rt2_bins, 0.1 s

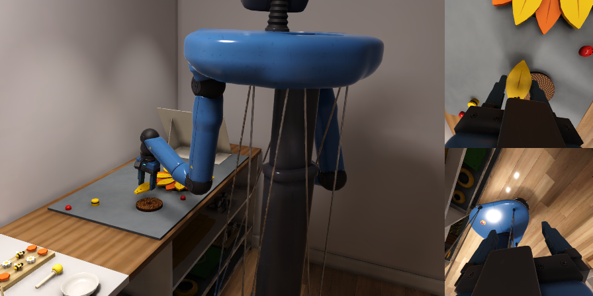R 240 -215 768, 0 0 -100, 0 -100 0, 94. L 425 355 834, 13 5 -99, -79 -60 -13, 51. Base. Camera -1100 683 1527, 87 -39 -32, -40 -92 4

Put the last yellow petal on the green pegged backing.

0 128 128 128 128 128 128 0 131 112 128 131 130 98 144 128 128 128
